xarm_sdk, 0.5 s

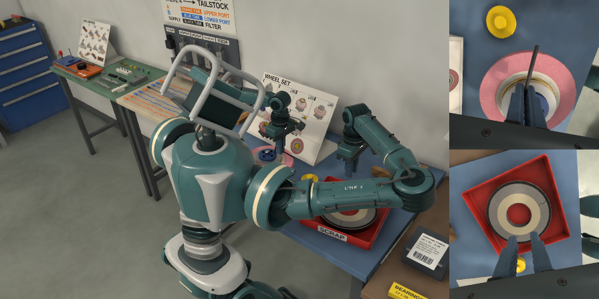R 375 -250 214, 1 1 -100, -100 1 -1, 20. L 395 51 159, -3 2 -100, -100 9 3, 4. Base. Camera -505 -693 1007, 53 63 -57, 70 -70 -13
right.set_servo_cartesian([374.7, -249.9, 214.4, -179.7, 0.5, -90.6])
right.set_gripper_position(153)
left.set_servo_cartesian([395.1, 51.4, 159.2, 178.2, 0.8, -95.4])
left.set_gripper_position(29)
base.move(0.0, 0.0, 0.0)

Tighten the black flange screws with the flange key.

right.set_servo_cartesian([374.8, -249.9, 214.3, -179.7, 0.5, -90.6])
left.set_servo_cartesian([387.6, 52.3, 159.1, 178.2, 0.8, -103.3])
left.set_gripper_position(1)
